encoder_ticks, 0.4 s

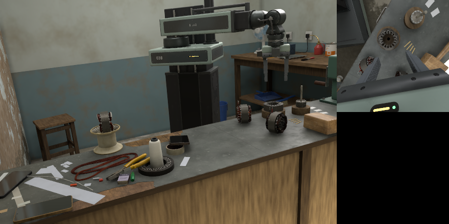R joints -69 51 1 -90 -115, 250 535 188, -2 1 -100, -7 100 1, 70. Torso joints 694. Camera 1645 630 454, -88 -39 -28, -38 92 -9
1263,51,2063,1025,739,70,694

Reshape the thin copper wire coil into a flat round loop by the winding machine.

1320,55,2115,1019,873,28,694
